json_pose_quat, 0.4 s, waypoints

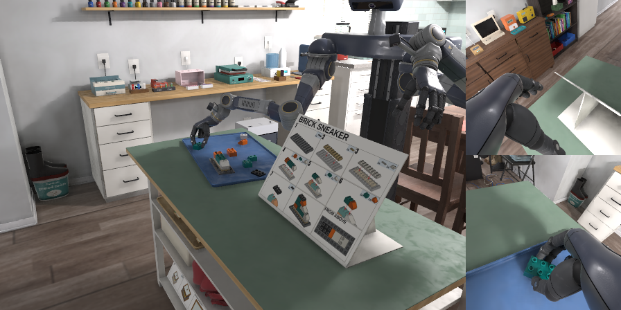R 526 -500 24, 31 12 -94, 34 -94 0, 26, tips 15 27 124, 24 68 125, 6 68 125, -10 41 63, -22 39 57. L 441 368 316, 33 -17 -93, -56 -83 -5, 96, tips 15 12 123, 21 -106 124, 4 -106 125, -13 -107 122, -28 -104 102. Base. Camera 1365 814 569, -58 -73 -36, -78 62 -1
{"right": {"position": [0.526, -0.500, 0.024], "rotation": [0.032, -0.970, -0.172, -0.168], "gripper": 0.026, "thumb": [0.015, 0.027, 0.124], "index": [0.024, 0.068, 0.125], "middle": [0.006, 0.068, 0.125], "ring": [-0.010, 0.041, 0.063], "little": [-0.022, 0.039, 0.057]}, "left": {"position": [0.441, 0.368, 0.316], "rotation": [0.034, 0.938, -0.289, 0.189], "gripper": 0.096, "thumb": [0.015, 0.012, 0.123], "index": [0.021, -0.106, 0.124], "middle": [0.004, -0.106, 0.125], "ring": [-0.013, -0.107, 0.122], "little": [-0.028, -0.104, 0.102]}, "base": [0.000, 0.000, 0.000]}

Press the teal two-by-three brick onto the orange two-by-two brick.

{"right": {"position": [0.532, -0.467, 0.070], "rotation": [0.043, -0.956, -0.241, -0.164], "gripper": 0.011, "thumb": [0.019, 0.066, 0.106], "index": [0.021, 0.046, 0.118], "middle": [0.005, 0.048, 0.116], "ring": [-0.010, 0.041, 0.060], "little": [-0.021, 0.040, 0.055]}}
